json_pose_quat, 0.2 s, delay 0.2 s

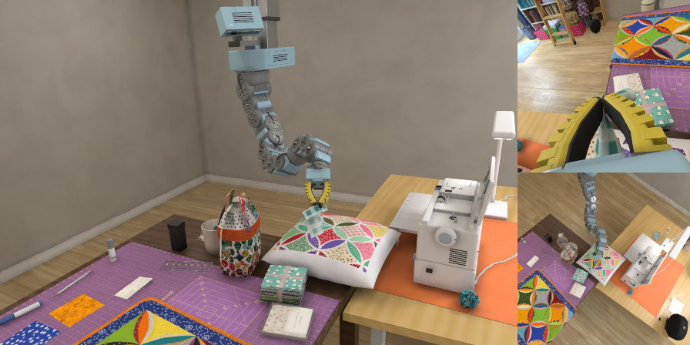R 631 536 323, 78 30 -55, 35 -94 0, 0. Base. Camera 1721 1000 825, -81 -50 -31, -51 86 -6
{"arm": {"position": [0.631, 0.536, 0.323], "rotation": [0.087, -0.866, -0.157, -0.466], "gripper": 0.000}, "base": [0.000, 0.000, 0.000]}

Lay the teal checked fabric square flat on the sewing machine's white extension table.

{"arm": {"position": [0.528, 0.582, 0.348], "rotation": [0.120, -0.853, -0.217, -0.460], "gripper": 0.002}}
